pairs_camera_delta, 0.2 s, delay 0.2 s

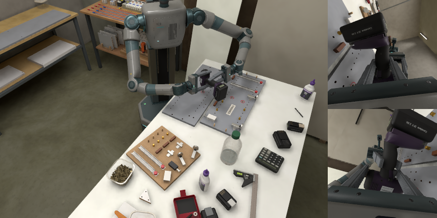R 313 -212 1616, 84 -33 42, 5 83 55, 95. L 321 -180 1597, -83 50 -25, -21 -70 -69, 45. Base. Camera 1971, -2 -70 -71

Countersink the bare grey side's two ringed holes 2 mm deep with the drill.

R: position x=+0 y=+7 z=+7 rotation rx=+0.2 ry=+0.5 rz=+0.2 grip=-4 | L: position x=+0 y=+5 z=+5 rotation rx=-0.4 ry=+0.1 rz=+0.0 grip=-5
